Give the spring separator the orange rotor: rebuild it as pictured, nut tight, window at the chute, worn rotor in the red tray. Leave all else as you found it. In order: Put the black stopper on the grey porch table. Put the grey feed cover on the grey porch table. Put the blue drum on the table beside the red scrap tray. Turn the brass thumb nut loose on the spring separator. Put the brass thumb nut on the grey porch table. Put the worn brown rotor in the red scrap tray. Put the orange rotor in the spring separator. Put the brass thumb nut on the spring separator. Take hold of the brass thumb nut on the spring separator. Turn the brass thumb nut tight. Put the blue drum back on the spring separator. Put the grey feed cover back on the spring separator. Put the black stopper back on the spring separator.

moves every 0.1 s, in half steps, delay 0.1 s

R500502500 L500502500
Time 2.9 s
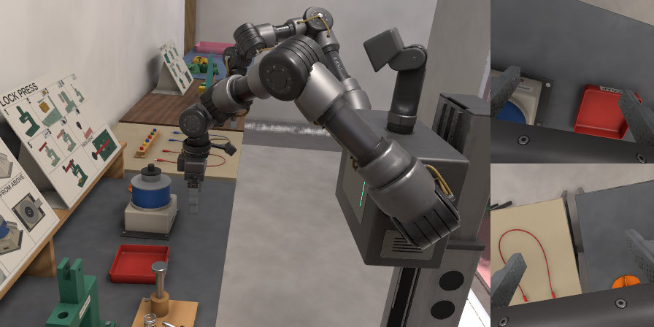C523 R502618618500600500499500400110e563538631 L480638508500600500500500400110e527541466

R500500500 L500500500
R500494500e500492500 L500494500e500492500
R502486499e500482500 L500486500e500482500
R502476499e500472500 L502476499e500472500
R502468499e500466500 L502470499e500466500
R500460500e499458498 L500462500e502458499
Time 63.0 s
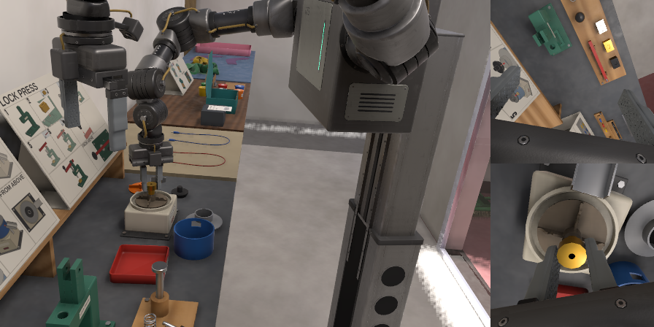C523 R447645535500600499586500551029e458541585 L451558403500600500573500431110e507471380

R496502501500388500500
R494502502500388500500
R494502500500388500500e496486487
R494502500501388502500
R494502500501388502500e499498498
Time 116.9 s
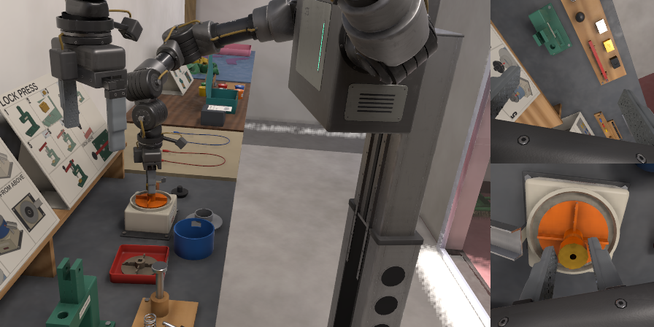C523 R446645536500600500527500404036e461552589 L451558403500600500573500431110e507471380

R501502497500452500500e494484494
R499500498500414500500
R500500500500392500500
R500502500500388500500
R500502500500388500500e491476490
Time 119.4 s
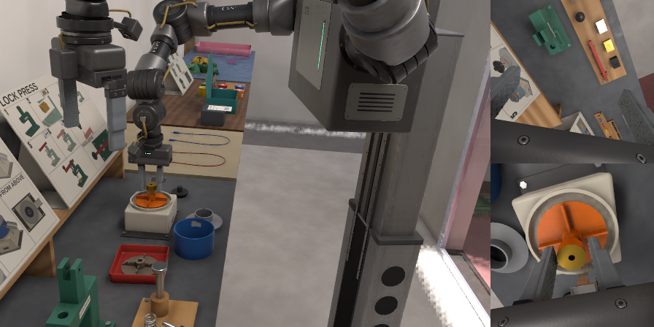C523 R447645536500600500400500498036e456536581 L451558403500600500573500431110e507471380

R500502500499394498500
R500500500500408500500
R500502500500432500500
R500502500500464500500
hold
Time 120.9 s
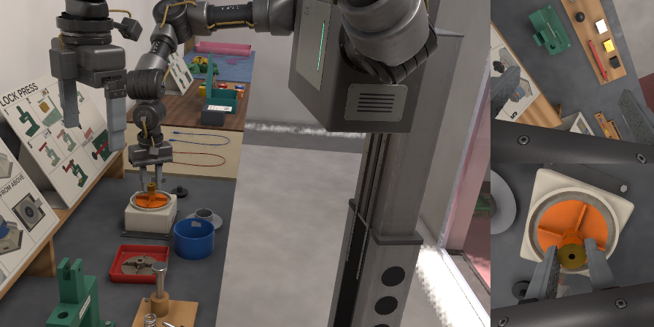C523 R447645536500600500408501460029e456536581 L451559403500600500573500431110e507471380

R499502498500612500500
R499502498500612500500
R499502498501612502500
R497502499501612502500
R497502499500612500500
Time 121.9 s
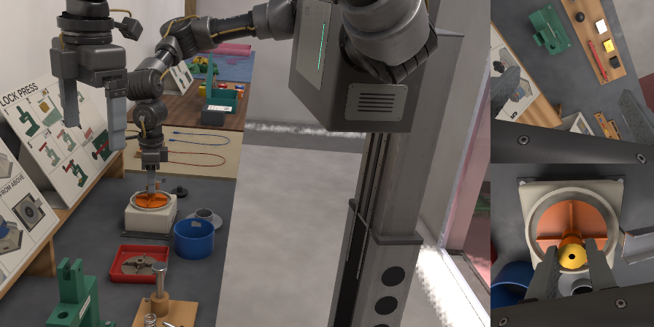C523 R447645536501600500495500600029e460548588 L451558403500600500573500431110e507471380

R496502501501612502500
R496502501501612502500e501502502
R496502501500612500500e497494499
R496502501500612500500
R496502501501612502500e499498498
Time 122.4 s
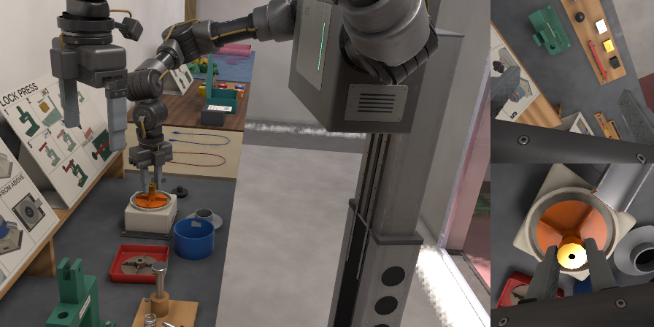C523 R447645535500600499579500561029e461551589 L451558402500600500573500431110e507471380

R497502503502612499500
R497502503502612499500e497492497
R499502503500612500500e497496499
R499502503502614499500e497494499
R499502503502612499500e497494499
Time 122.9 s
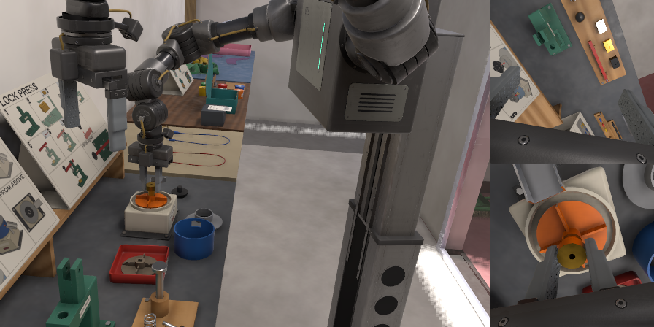C523 R447645535500600500595500470029e461552589 L451559402500600500573500431110e507471380

R499502503500612500500
R501502502500608500500e500498500
R501502502500592500500e497494499
R501502502500568500500
R501502502500538500500
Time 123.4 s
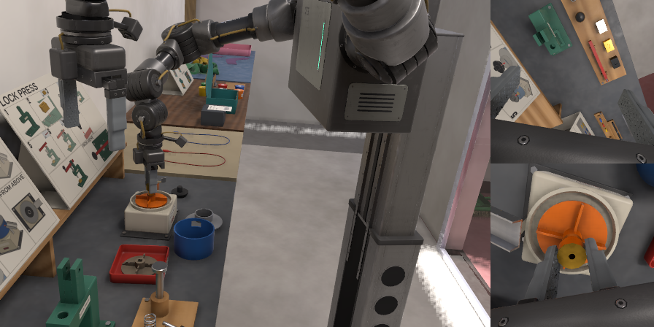C523 R446645536500600500537500407029e461551589 L451559403500600500573500431110e507471380

hold
hold
R501502502500500500510
R501502502500500500507
hold
hold
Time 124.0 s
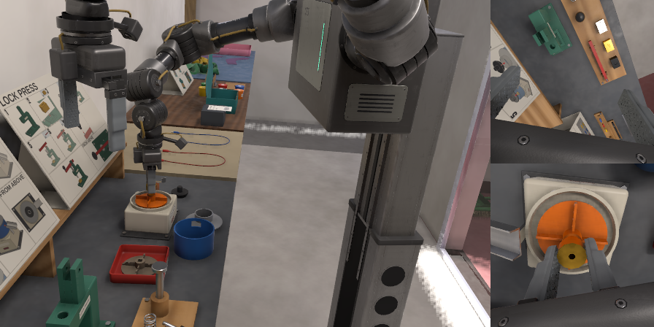C523 R446645536500600500527500404034e461552589 L451558402500600500573500431110e507471381

hold
R501502497500472500500
R501502497500428500500
R499500498500394500500e491476490
R498500501500382500500
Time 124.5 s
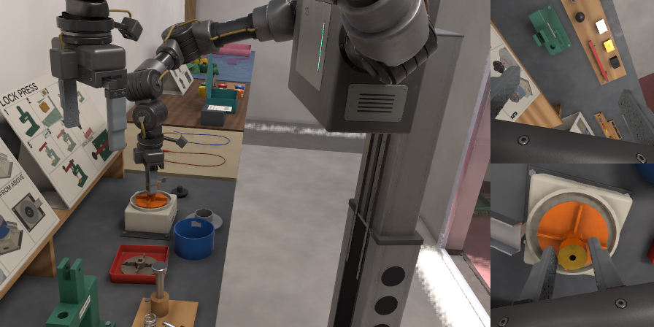C523 R447645536500600500547500412036e461551589 L451558403500600500573500431110e507471381

R500500500500380500500
R501502502500380500500e491474490
R500502500500382500500
R500502500500382500500
R502502499500382500500e490470488
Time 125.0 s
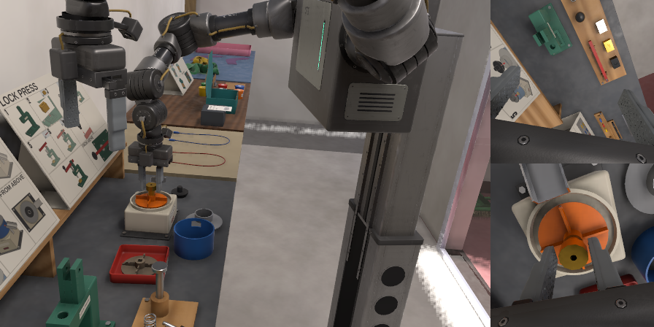C523 R446645536500600500600500494036e459545586 L451558403500600500573500431110e507471380

R500500500500380500500
R500502500500382500500
R500502500500380500500
R500502500500380500500
R500502500500380500500e498486492
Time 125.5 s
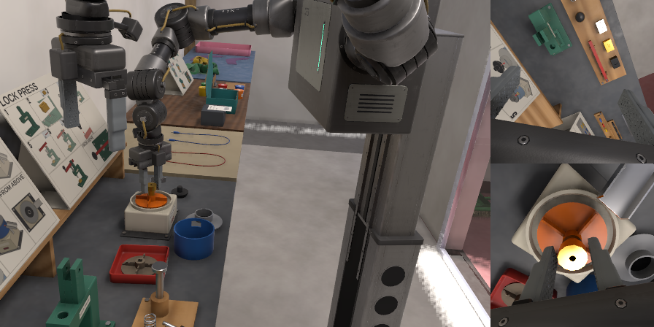C523 R446645536500600500558500582036e457539583 L451558402500600500573500431110e507471381

R500502500500382500500
R500502500500382500500e500498500
R500502500500382500500e502504506
R501502502499382498500
R500500500500382500500e499494504
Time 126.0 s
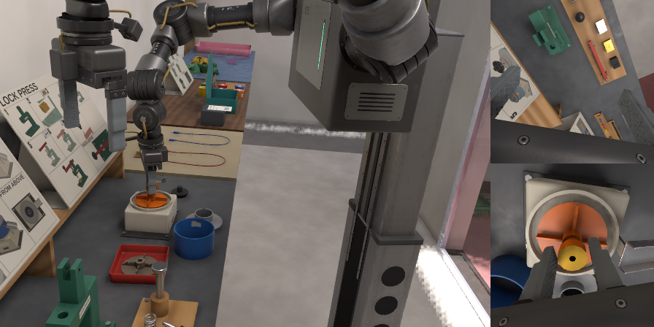C523 R447645536500600500460500592036e456537582 L451559402500600500573500431110e507471380

R500502500500382500500e499496504
R502502499500380500500e501504504
R500500500500380500500
R501502502500394500500e499492496
R500502500500418500500e501502502
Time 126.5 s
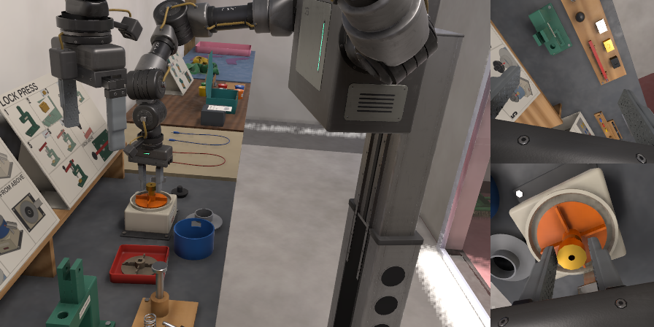C523 R447645536500600500401500513036e456536582 L451558403500600500573500431110e507471380

R502502499499448498500
R500504500499476498500
R498502501500494500500
R500502500500500500464
hold
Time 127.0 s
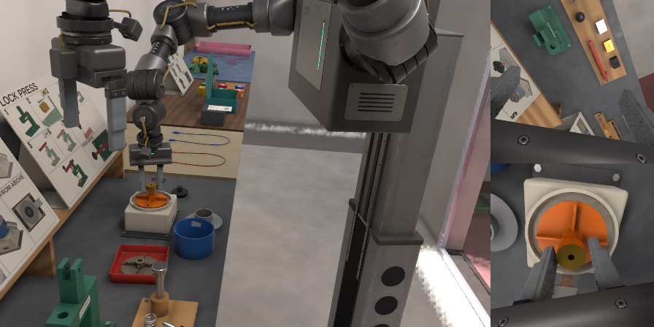C523 R446645536500600500404500472036e456537582 L451558403500600500573500431110e507471380

hold
hold
hold
hold
R500502500501542502500
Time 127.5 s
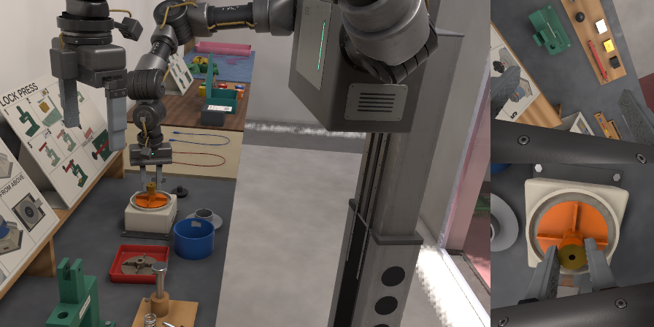C523 R447645536501600500404501473028e456537582 L451558403500600500573500431110e507471380

R500502500501586502500
R498502501500610500500
R498502501500610500500
R498502501501612502500
R498502501501612502500
